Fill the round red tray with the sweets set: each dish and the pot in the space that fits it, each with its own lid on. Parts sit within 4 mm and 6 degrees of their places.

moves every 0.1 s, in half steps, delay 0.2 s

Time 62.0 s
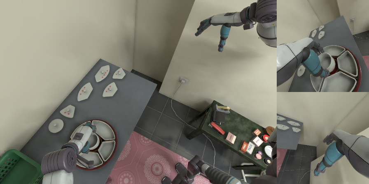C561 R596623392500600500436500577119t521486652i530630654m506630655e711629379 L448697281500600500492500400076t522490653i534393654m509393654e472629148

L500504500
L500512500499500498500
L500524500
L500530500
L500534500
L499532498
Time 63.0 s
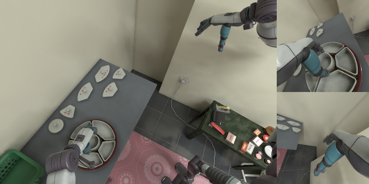C561 R596623392500600500436500577119t521486652i530630654m506630655e711629379 L447706281501600500492500400076t522490653i534393654m509393654e472632149

L500500500
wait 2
Lt500491500i500505500m500504500
Lt501500500i500500501m500501500
Lt500501500i500499500m500499500
hold
Lt500501500i500499500m500499500
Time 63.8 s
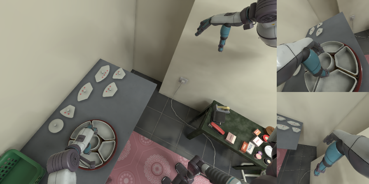C561 R596623392500600500436500577119t521486652i530630654m506630655e711629379 L447707281501600500492500400080t522492653i534391655m509392654e472632149

Li500499500m500499500
Lt500505500i500495500m500495500
Lt500507500i500494500m500493500
Lt500506500m500495500
L500498500t500503500
L501488502i499500500
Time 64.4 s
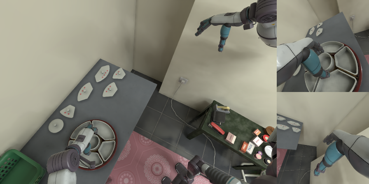C561 R596623392500600500436500577119t521486652i530630654m506630655e711629379 L447707281501600500492500400092t521498653i534385655m509386654e472632149

L503476508t500498500m500502500
L507466529501498502500t500495500i500504500m500505500
L511462555501496502500t500491500i500507500m500508500e483508537
L517472586500492500500t500489500i500510500m500510500e474526564
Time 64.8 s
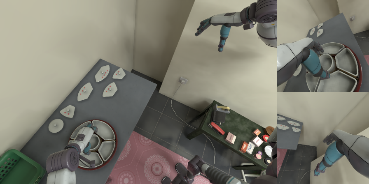C561 R596623392500600500436500577119t521486652i530630654m506630655e711629379 L448703283500600500493500400090t522497653i533386655m509387654e471632150

L519486611500490500500t500489500i500511500m500511500
L524500627500490500500t500489500i500511500m500511500
L525500631501490502500t500490500i500511500m500511500
L526500633501490502500t500491500i500511500m500511500
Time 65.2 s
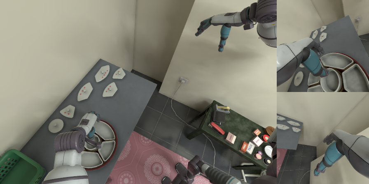C561 R596623392500600500436500577119t521486652i530630654m506630655e711629379 L452699304501600500499500400065t522485653i534399655m509400654e466640167

L527500632501488502500t500491500i500511500m500512500
L527500632501488502500t500491500i500511500m500512500e491534627
L526502633501490502500t500491500m500505500e496526628
L525508631501490502500t500491500i500506500m500504500
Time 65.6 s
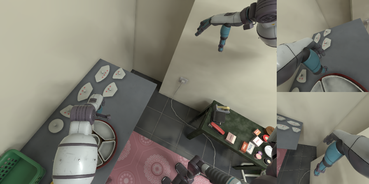C561 R596623392500600500436500577119t521486652i530630654m506630655e711629379 L457699332501600500507500400040t522474653i534412655m509415654e462649193

L526518630501488502500t500500499i500502500
L524534620501490502500t500496499i500505499m500506499
L520542606501492502500t500499500i500502500m500502500
L514540574501494502500t500497500
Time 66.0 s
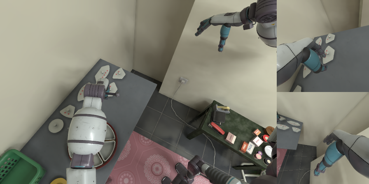C561 R596623392500600500436500577119t521486652i530630654m506630655e711629379 L462703359501600499514499401029t522468653i534418655m509419654e464655219

L509528547502494503500t500501500
L504516521t500495499i500504499m500503499
Lt499500500i500500499m500499500
Li500501500m500501500
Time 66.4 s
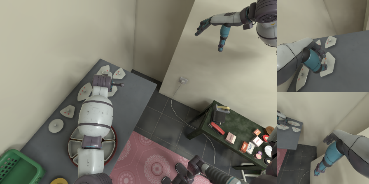C561 R596623392500600500436500577119t521486652i530630654m506630655e711629379 L464709370500600500518500402025t522466653i534420655m509420654e468659231

Lt500500501i500498501m500498501
hold
hold
hold
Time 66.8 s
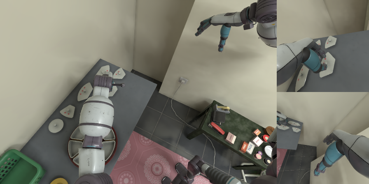C561 R596623392500600500436500577119t521486652i530630654m506630655e711629379 L464709370500600500518500402024t521465653i534420655m509420655e468659230

hold
L497512499e499498498
L494524499
L494532499
L498530501t500498500i500503500m500502500
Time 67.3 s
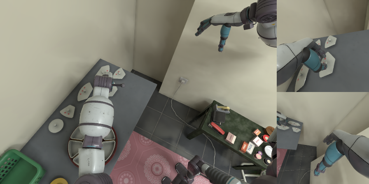C561 R596623392500600500436500577119t521486652i530630654m506630655e711629379 L463711370500600500518500402024t522464653i534420655m509420655e468659230

L500524500t500495500i500507500m500505500
L500516500t500495500m500506500
L500510500t500495500i500507500m500506500
Lt500495500i500507500m500506500
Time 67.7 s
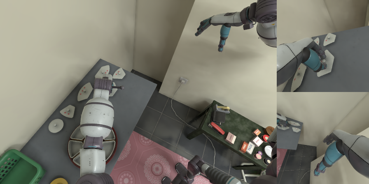C561 R596623392500600500436500577119t521486652i530630654m506630655e711629379 L463716370500600500518500402015t522460653i534425655m509424655e469661230

Lt500496500i500507500m500506500
Lt499500500i500502499m500506500
Lm500506500
Lt500495499i499506499m500501499
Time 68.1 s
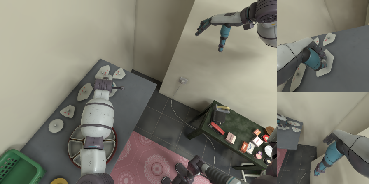C561 R596623392500600500436500577119t521486652i530630654m506630655e711629379 L463717370500600500518500402007t522458654i534430656m509430655e469662230

Lt501493498i499506499
hold
hold
L495490489499502498500m500501499
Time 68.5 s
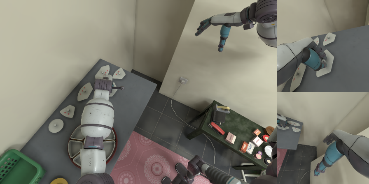C561 R596623392500600500436500577119t521486652i530630654m506630655e711629379 L463717370500600500518500402006t521458654i534431656m509431655e469662230

L489474471
L475448447502506499500
L467432422502508499500
L454434399500510500500e472456404
L451450386499510498500e477458394
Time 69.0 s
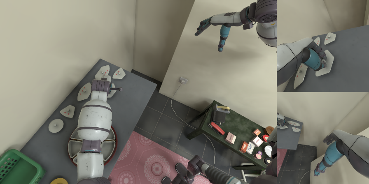C561 R596623392500600500436500577119t521486652i530630654m506630655e711629379 L460710363500600501515501401006t521457653i534431656m509431654e465658220

L448470381499512498500e487466390
L448488381499512498500e495474392
L447498380499512498500e499474394
L447500380499512498500e504474398
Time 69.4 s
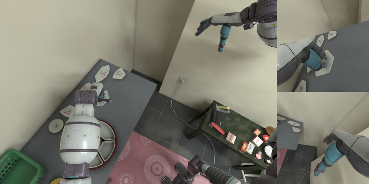C561 R596623392500600500436500577119t521486652i530630654m506630655e711629379 L450701339500600501507501400006t521457653i534431656m509431654e462650197

L447500380499512498500e507468400
L449498383499510498500
L453500393499510498500
L460500407499508498500
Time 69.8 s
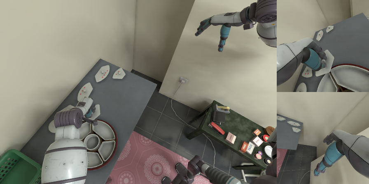C561 R596623392500600500436500577119t521486652i530630654m506630655e711629379 L439701314500600501499501400006t521457653i534431656m509431654e464644176

L471504433499506498500
L481504460499504498500
L491502482
hold
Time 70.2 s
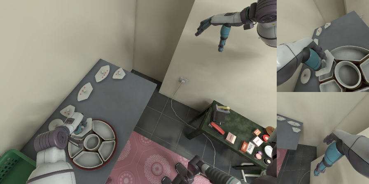C561 R596623392500600500436500577119t521486652i530630654m506630655e711629379 L432701297500600501494501400006t521457653i534431656m509431654e466641165

L500500500
hold
hold
hold
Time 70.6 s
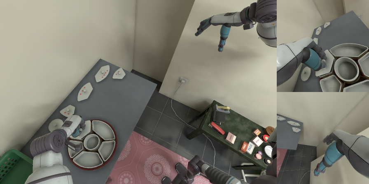C561 R596623392500600500436500577119t521486652i530630654m506630655e711629379 L432702296501600500493500400006t521457653i534431656m509431654e466640165

hold
L498506501501494497500
L496514500502488496500
L496518500
L497518499
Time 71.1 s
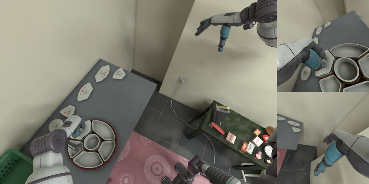C561 R596623392500600500436500577119t521486652i530630654m506630655e711629379 L431703296502600501497501400006t521457653i534431656m509431654e466641165

L500516500
L502514499
L501508502
L500504500
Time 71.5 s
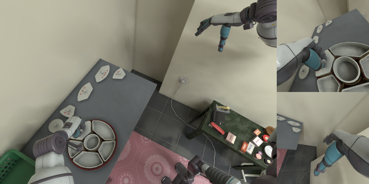C561 R596623392500600500436500577119t521486652i530630654m506630655e711629379 L431707296503600501499501400006t521457653i534431656m509431654e467642165

L500502500
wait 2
L500502500t501497499i499503499
L500504500t501500500i500500501m500500501
Lt500501500i500499500m500499500
hold
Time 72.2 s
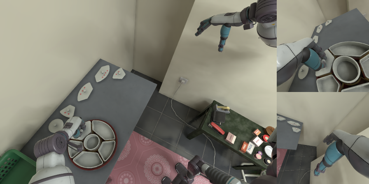C561 R596623392500600500436500577119t521486652i530630654m506630655e711629379 L431707296503600501499501400007t521458653i534431656m509431654e467642165

Lt500501500i500498499m500498499
Lt500501500m500498500
Lt500506500i500494500m500494500
Lt500510500i500488499m500491500
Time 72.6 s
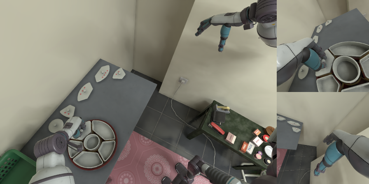C561 R596623392500600500436500577119t521486652i530630654m506630655e711629379 L431707296503600501499501400010t521459653i534429655m509429654e467642165

Lt501512500i499490499m500492500
Lt501510500
L500502500t501507500i499499500
L500490500i500501500
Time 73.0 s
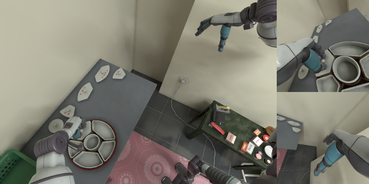C561 R596623392500600500436500577119t521486652i530630654m506630655e711629379 L431707296503600501499501400028t521468653i534419654m509420654e467642165

L499478503500498500500
L491466513499494503500t500498500
L480466525498486504500t500494500
L460478549497474502500t500493500e486502545
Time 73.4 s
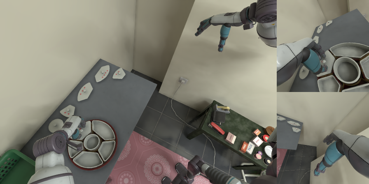C561 R596623392500600500436500577119t521486652i530630654m506630655e711629379 L430703297502600501501501400031t522471653i534419654m509420654e466641166

L439494572498464501500e481510571
L422508593498454501500
L413516601499448503500
L418532598499450503500
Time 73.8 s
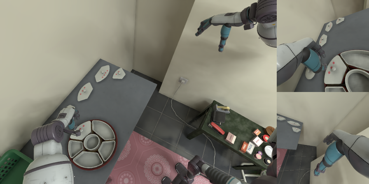C561 R596623392500600500436500577119t521486652i530630654m506630655e711629379 L418701310502600500525499403025t522465653i534419654m509420654e463644180

L429540586500456504500
L451538560500468504500
L469524537500480504500
L484512515500490504500
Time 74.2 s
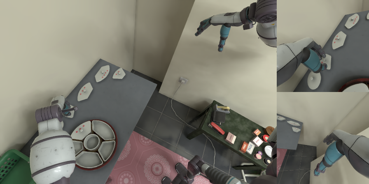C561 R596623392500600500436500577119t521486652i530630654m506630655e711629379 L403709329502600500554498416024t522464653i534419654m509420654e462650201

hold
hold
L500502500501500502500
L500502500
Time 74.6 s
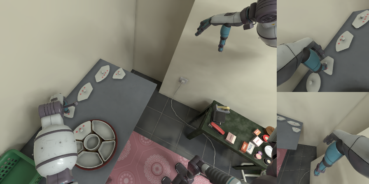C561 R596623392500600500436500577119t521486652i530630654m506630655e711629379 L402709330501600500557499418024t522464653i534419654m509420654e462651204

hold
hold
hold
L500508500
L499518498
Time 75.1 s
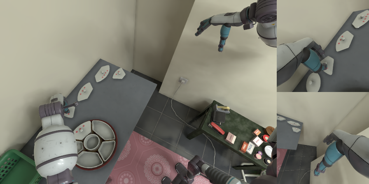C561 R596623392500600500436500577119t521486652i530630654m506630655e711629379 L402710330500600500557500418024t522464653i534419654m509420654e462651204

L499526498
L499528498i500501500m500501500e502504499
L500524500t499497500i500504500m500504500
L500516500i500504500
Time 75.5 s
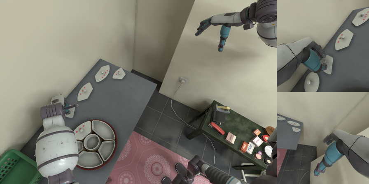C561 R596623392500600500436500577119t521486652i530630654m506630655e711629379 L402714329500600500556500417024t522464653i534420654m509420654e463653204

L500508500i500505500m500504500
Lt500497500i500505500m500504500
Lt500497500i500505500m500504500
Li500505500m500504500
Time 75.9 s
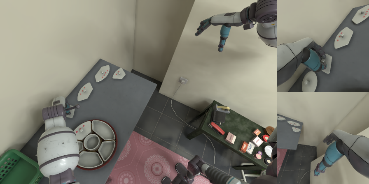C561 R596623392500600500436500577119t521486652i530630654m506630655e711629379 L402717329500600500557500418016t521461653i534425655m509425654e463653204

Lt500497500i500505500m500505500
Lt500497500i500505500m500505500
Lt500497500i500501500m500505500
Lt500498499i499501499m499500499
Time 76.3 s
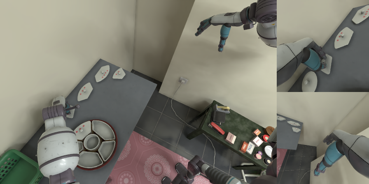C561 R596623392500600500436500577119t521486652i530630654m506630655e711629379 L402717329500600500557500418008t521459653i534430655m510430655e463653204

Li499501499
hold
L502498499t500497500i500503500m500501500
L505488490501504502500
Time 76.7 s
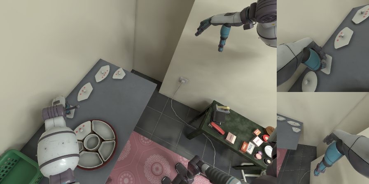C561 R596623392500600500436500577119t521486652i530630654m506630655e711629379 L402717329500600500557500418008t521458653i533430655m509430654e463653204

L511474476501510502500
L519448452500520500500t501496499m500502499
L531426430500530500500i499503499
L538418407500540500500
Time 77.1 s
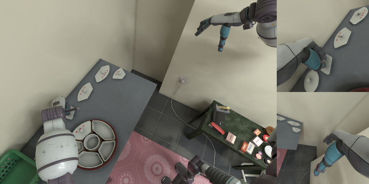C561 R596623392500600500436500577119t521486652i530630654m506630655e711629379 L404712325499600500550500414007t521458653i534431655m509430654e462651197

L545428395501546497500e504452395
L545448393500548496500e511456398
L546470394500548496500e517462404
L546492394498546497500
